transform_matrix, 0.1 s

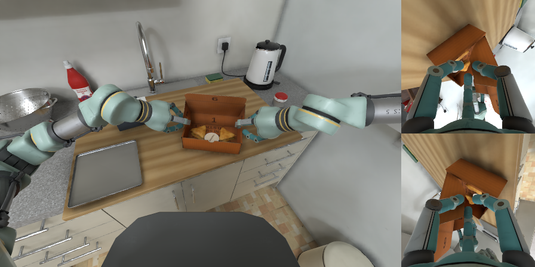R 496 -148 140, 57 42 -71, -79 53 -32, 20, tips 0 -18 147, 15 9 146, -15 9 146. L 526 63 137, 47 -59 -65, 87 21 44, 20, tips 0 18 147, 15 -9 147, -15 -9 146. Base. Head 0 47. Camera 106 -1 526, 68 0 -73, 0 -100 0
right matrix: -0.244 -0.786 0.568 0.496 -0.736 0.531 0.419 -0.148 -0.631 -0.316 -0.708 0.140; gripper: 0.020; thumb: 0.000 -0.018 0.147; index: 0.015 0.009 0.146; middle: -0.015 0.009 0.146
left matrix: 0.126 0.872 0.472 0.526 0.778 0.209 -0.593 0.063 -0.616 0.442 -0.652 0.137; gripper: 0.020; thumb: 0.000 0.018 0.147; index: 0.015 -0.009 0.147; middle: -0.015 -0.009 0.146
base: 0.000 0.000 0.000
head: -0.001 0.819

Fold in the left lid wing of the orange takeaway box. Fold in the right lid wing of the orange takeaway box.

right matrix: -0.243 -0.786 0.568 0.496 -0.737 0.531 0.419 -0.147 -0.631 -0.316 -0.708 0.140; gripper: 0.019; index: 0.016 0.009 0.146; middle: -0.015 0.008 0.146
left matrix: 0.218 0.858 0.466 0.533 0.802 0.115 -0.587 0.063 -0.557 0.501 -0.663 0.148; thumb: 0.000 0.019 0.147; index: 0.016 -0.009 0.147; middle: -0.016 -0.009 0.146
head: -0.003 0.818
